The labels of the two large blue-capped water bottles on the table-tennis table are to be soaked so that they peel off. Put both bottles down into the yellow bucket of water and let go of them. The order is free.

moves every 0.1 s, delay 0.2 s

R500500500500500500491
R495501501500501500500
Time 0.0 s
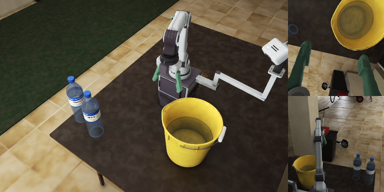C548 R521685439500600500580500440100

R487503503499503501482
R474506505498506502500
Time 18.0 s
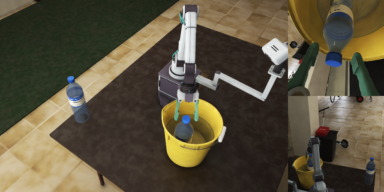C548 R544727427498588453600500495072

R486474513500504500500
R472476518500509500500
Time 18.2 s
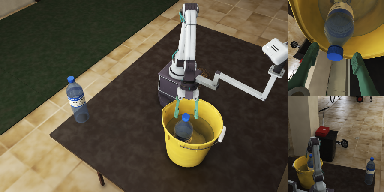C548 R544723428497588453600500494072

R460481523500513500500
R454486525500515500500
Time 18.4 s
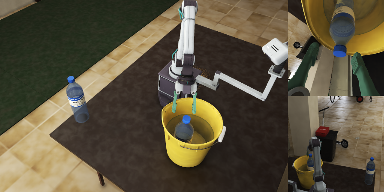C548 R540717432495588453599500490072

R451490525500516500500
R450493525500517501500
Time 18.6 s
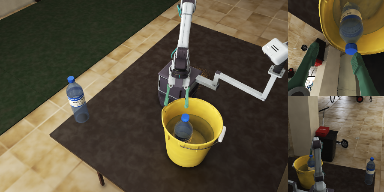C548 R530713437491588453598499479072

R450495525500518501500
R449496524500519501500
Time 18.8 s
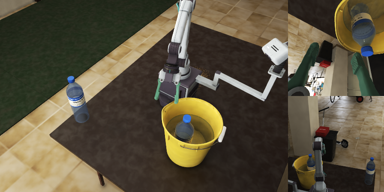C548 R520711442486588454595499468072

R448496524501518501500
R449497525501518501500
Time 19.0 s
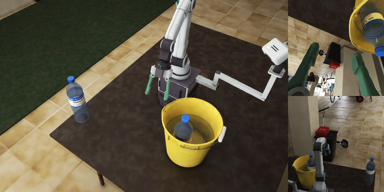C548 R509710448479588457590499455072

R449498525500518501500
R448499524500517501500
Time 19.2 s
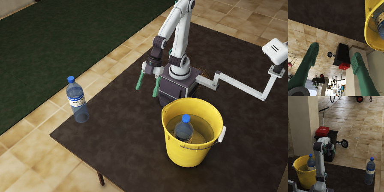C548 R498709453474588460583499444072

R448499524500516501500
R449500524500516501500
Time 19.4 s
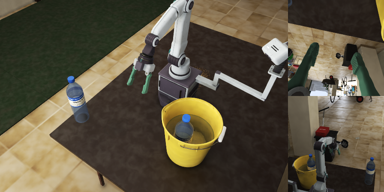C548 R487709459469588463575499434072

R449501524500515501500
R448501523501514502500
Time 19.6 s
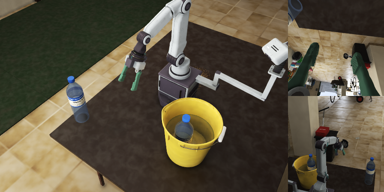C548 R476708464465588467567499426072

R448501523501514502500
R448502523500513501500
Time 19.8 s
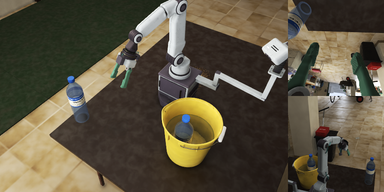C548 R465708469461588471558499419072

R448503523500512501500
R448504523500511501500
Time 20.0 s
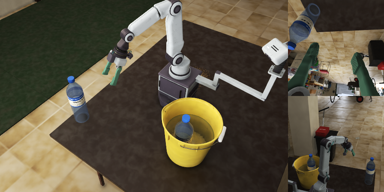C548 R454708474458587475550499413072

R449504523500510501500
R449505522500509501500
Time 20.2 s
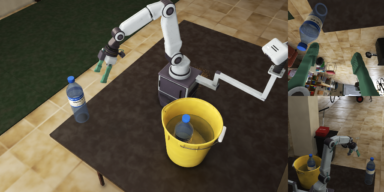C548 R443709479456587479542499409072

R450507521501508502500
R455508518501507502500
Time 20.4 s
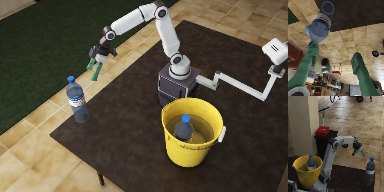C548 R432710484455587482536499407072

R461509514500506501500
R471509509500504501500
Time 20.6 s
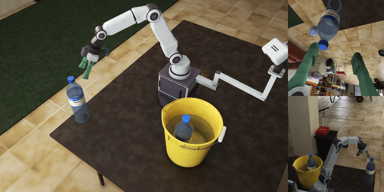C548 R422711489453587485531500405072

R481509505500502501500
R491506502500501501500
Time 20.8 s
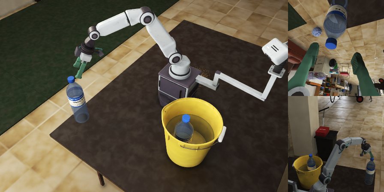C548 R414713492453587487527500404072

hold
R499500500
